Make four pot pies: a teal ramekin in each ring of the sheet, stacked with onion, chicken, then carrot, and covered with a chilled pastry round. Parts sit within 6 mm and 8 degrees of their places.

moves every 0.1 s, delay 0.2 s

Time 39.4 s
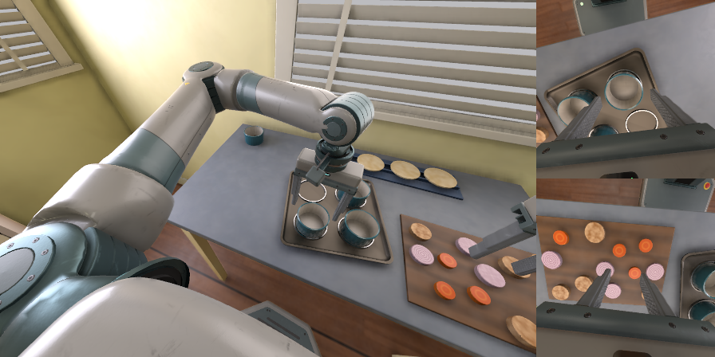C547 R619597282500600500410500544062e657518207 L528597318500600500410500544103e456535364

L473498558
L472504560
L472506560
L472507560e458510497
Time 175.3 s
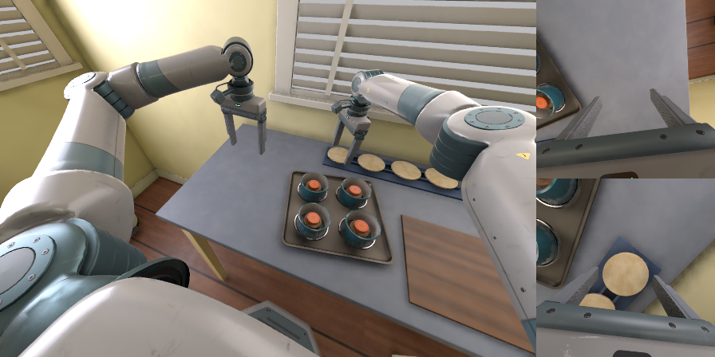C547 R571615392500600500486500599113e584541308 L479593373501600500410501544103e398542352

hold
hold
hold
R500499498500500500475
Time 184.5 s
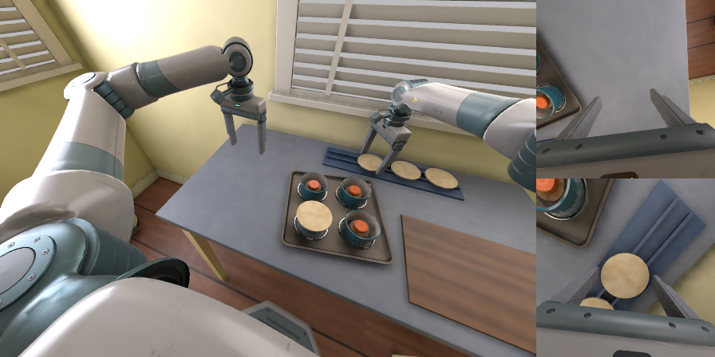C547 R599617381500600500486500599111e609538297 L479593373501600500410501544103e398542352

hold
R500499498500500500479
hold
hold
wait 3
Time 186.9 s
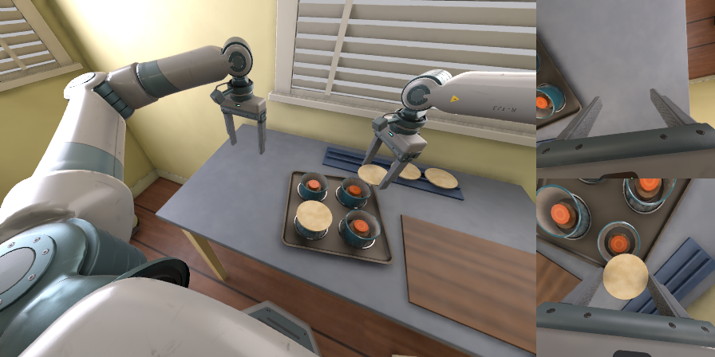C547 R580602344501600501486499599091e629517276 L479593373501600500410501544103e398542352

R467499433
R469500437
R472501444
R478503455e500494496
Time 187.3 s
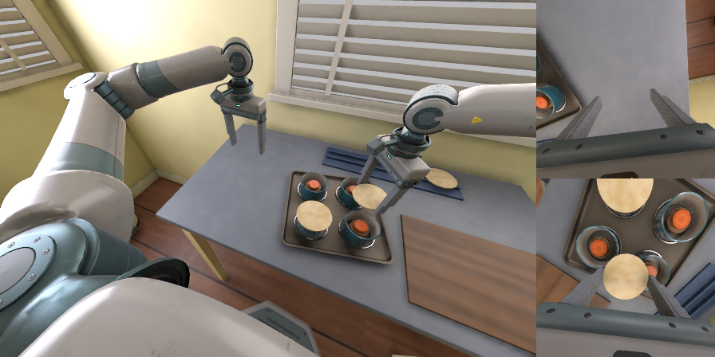C547 R569602322501600501486499599091e633512270 L479593373501600500410501544103e398542353

R484505468
R490505480
hold
hold
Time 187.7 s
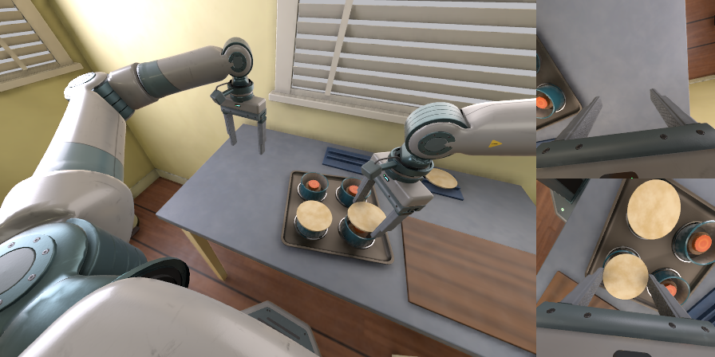C547 R563603310500600501486500599091e633510268 L479593373501600500410501544103e398542353

hold
hold
R500504499
R500509499
R500510499
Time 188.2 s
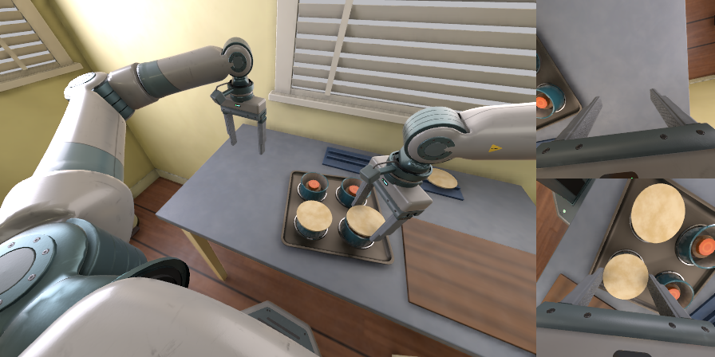C547 R563604309500600500486500599091e633510268 L479593373501600500410501544103e398542353

R500506499
R500502499
R500500499501501500520
hold
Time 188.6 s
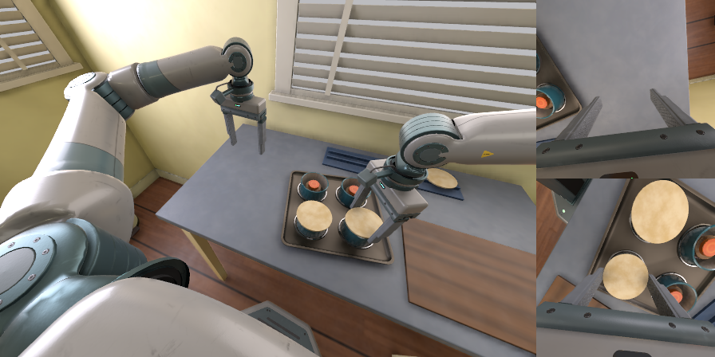C547 R563607309500600500486500599091e633512269 L479593373501600500410501544103e398542352

hold
R501499499500500500500
hold
hold
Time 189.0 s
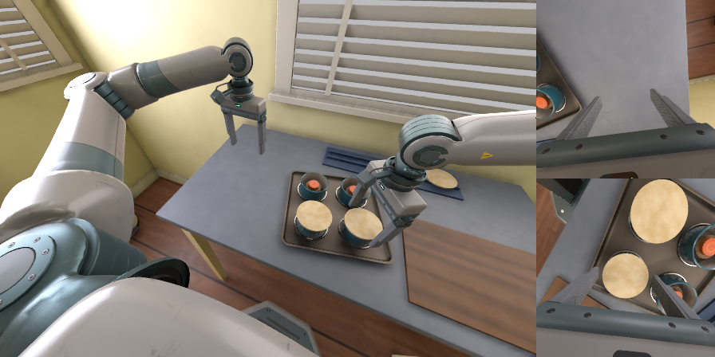C547 R563607309500600500487500599111e633512269 L479593373501600500410501544103e398542353

R500500498
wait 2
R500499499
hold
R501493499
R502483500
R509475507
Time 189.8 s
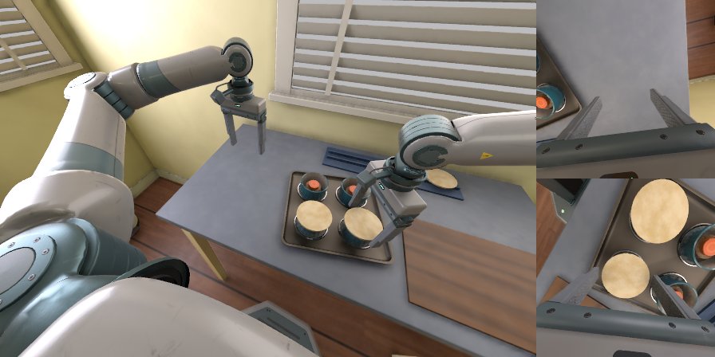C547 R563607309500600500487500599111e633512269 L479593373501600500410501544103e398542353

R520472517500499500500e505491488
R533479529e508497488
R543489538500499500500
R548500542500499500500
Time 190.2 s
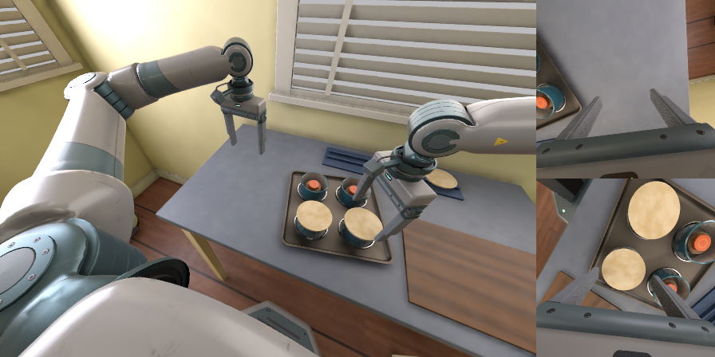C547 R567599313500600500486500599111e634509266 L479593373501600500410501544103e398542353

R550506544
R551508544501498500500
R550509544e501517508
R550509544501498499500
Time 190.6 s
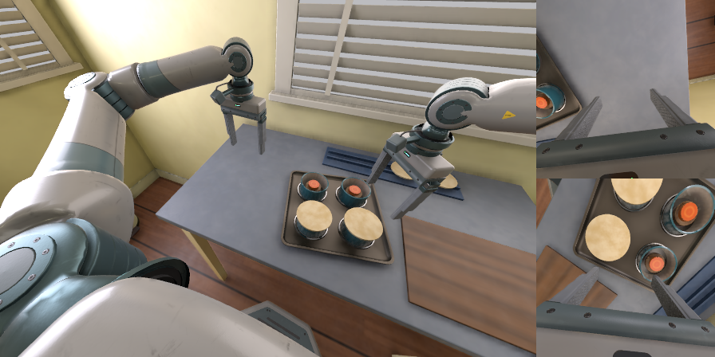C547 R582599328499600499485501599111e637515265 L479593373501600500410500544103e398542353

R550509545
R550509545
R550509545501499499500
R550509545501498499500
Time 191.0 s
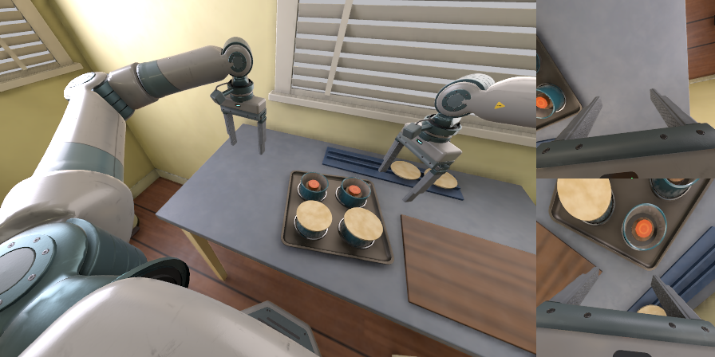C547 R599602344499600499483500599111e636521269 L479593373501600500410500544103e398542353

R550509545
R547509542
R542509537501499499500
R533509529
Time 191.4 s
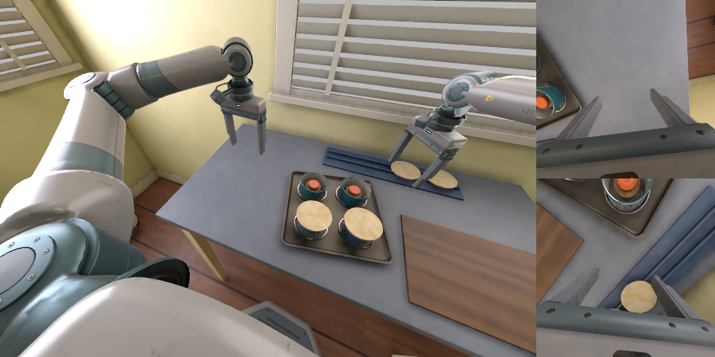C547 R616605360499600499481501598111e631528278 L479593373500600500410500544103e398542352

R523509520501498499500
R513508512
hold
R502501501
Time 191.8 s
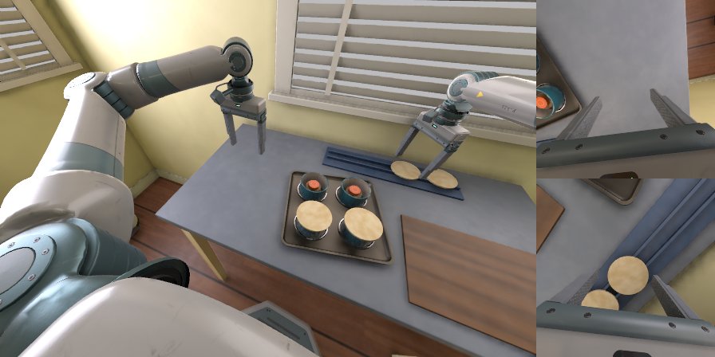C547 R627608370499600499480500598111e624534285 L479593373500600500410500544103e398542352

hold
hold
R500509499
R500518498
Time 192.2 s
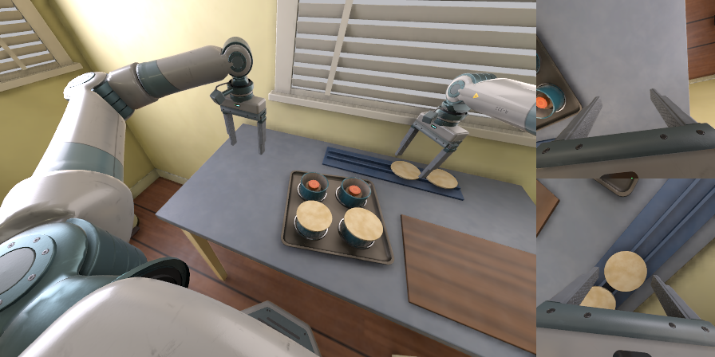C547 R628609371500600500479500598111e624534286 L479593373501600500410500544103e398542352

R500521498
R500516498
R500510498
R500505498
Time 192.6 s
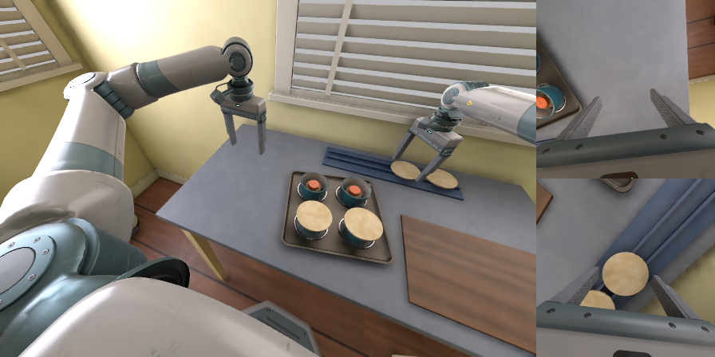C547 R628615371500600500479500598111e624538286 L479593373501600500410500544103e398542352

R500502499
hold
R500500499500500499479
hold
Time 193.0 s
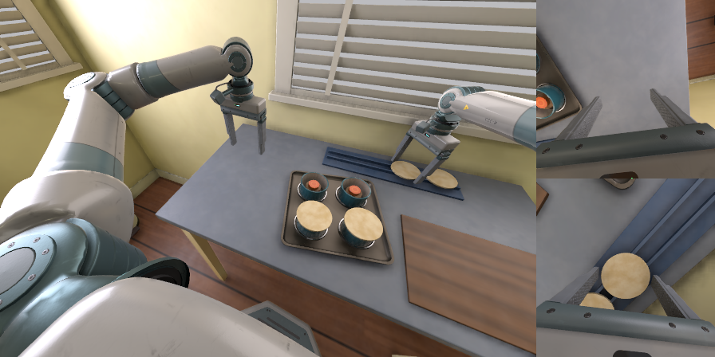C547 R628617371500600500479500598111e624539286 L479593373501600500410500544103e398542352

hold
hold
hold
hold
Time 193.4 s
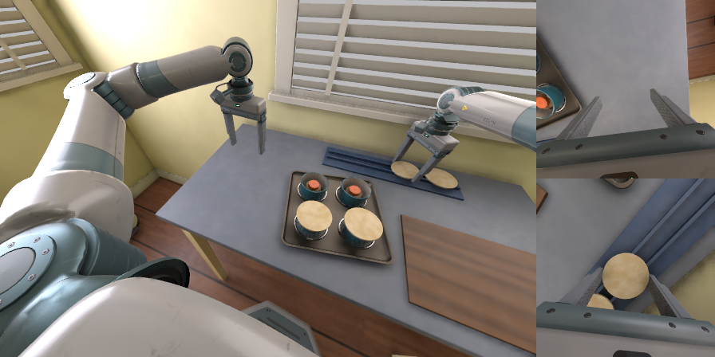C547 R628617371500600500479500598093e624539286 L479593373501600500410500544103e398542352

R500493498e496496502
R499483498
R494470497
R483462494
R469462490
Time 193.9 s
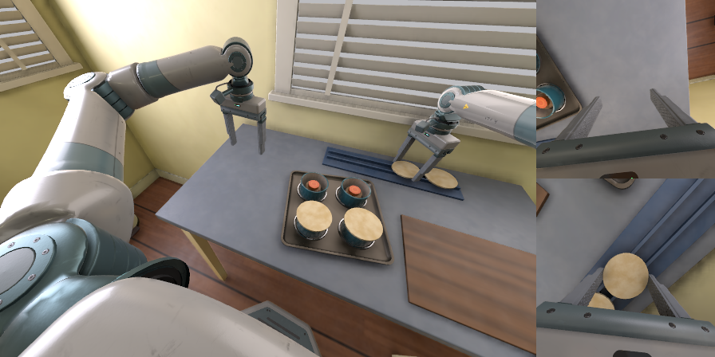C547 R628615371501600500479500598091e624537286 L479593373501600500410500544103e398542352

R455472487
R444483485
R439492484500500501500
R437497483e495488501
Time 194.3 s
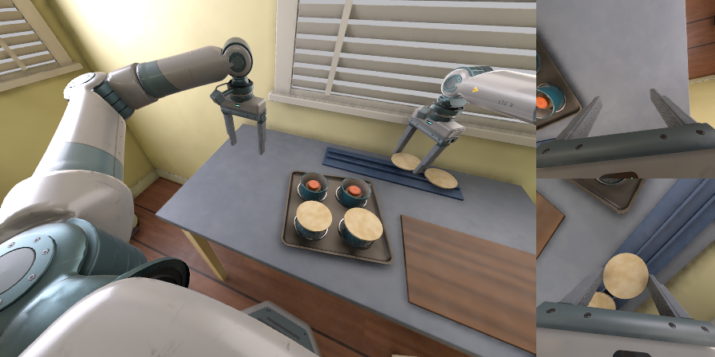C547 R619604369501600500479500598091e625529283 L479593373501600500410501544103e398542352

R437498483e491488504
R436499483
R436499483
R437499483
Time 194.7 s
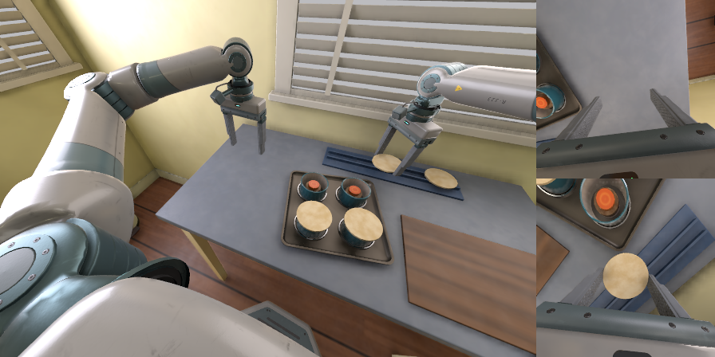C547 R595602363501600500479500598091e623522283 L479593373500600500410501544103e398542352

R437499483
R437499483
R437498483
R437499483e472491517
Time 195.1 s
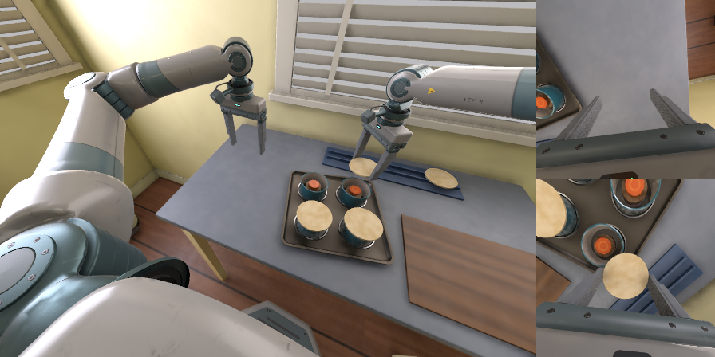C547 R573602357501600500479500598091e617519287 L479593373501600500410501544103e398542352

R437499483
R441500484
R447501486
R459502489
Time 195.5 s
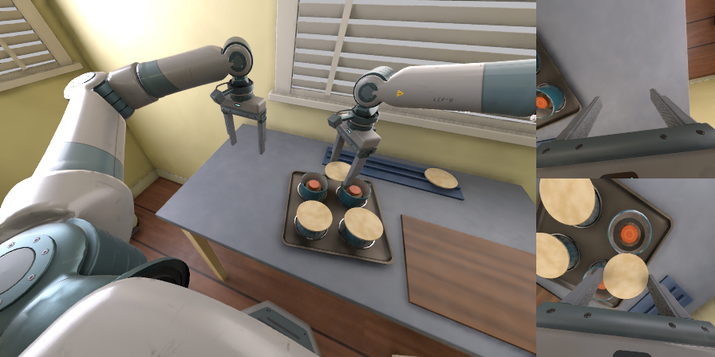C547 R551602351501600500479500598091e608515292 L479593373501600500410501544103e398542352

R471504491
R483504494
hold
hold
